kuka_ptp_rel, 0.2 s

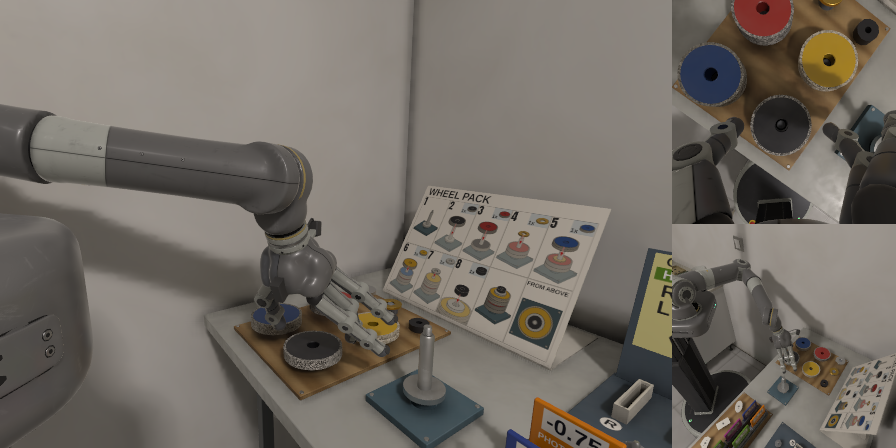R joints -59 96 -75 127 101 85 -5, 567 -61 70, 39 -6 -92, -9 -100 3, 109, tips 0 -67 176, 30 125 157, 0 65 178, -30 125 157. Torso joints 912. Base. Camera 10 -256 374, 94 26 -21, 27 -96 1

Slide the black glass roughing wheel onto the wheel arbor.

PTP_REL {A1 -0.07, A2 0.84, A3 0.98, A4 -0.65, A5 1.41, A6 -0.66, A7 0.50}
GRIP(109.2)
